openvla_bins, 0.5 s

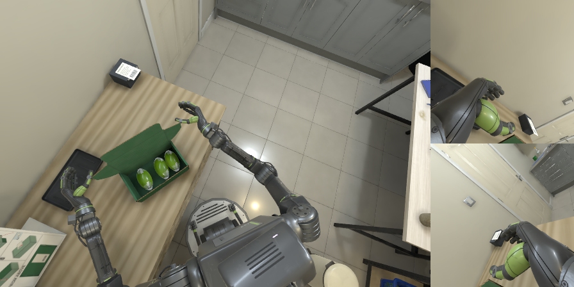R -166 -148 928, -99 -15 0, 13 -92 36, 66, tips 15 6 124, 21 87 125, 4 87 126, -12 88 122, -28 90 109. L -546 115 804, 14 -93 35, 99 16 1, 66, tips 15 -6 125, 21 -87 125, 4 -87 125, -12 -88 121, -27 -89 109. Base. Camera 1885, 9 -32 -94

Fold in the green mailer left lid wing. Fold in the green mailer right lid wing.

148 160 116 125 140 159 176 128 128 128 128 128 128 128 128 128 128 128 128 128 128 128 155 156 120 130 116 95 177 128 128 128 128 128 128 128 128 128 128 128 128 128 128 128 128 128 128
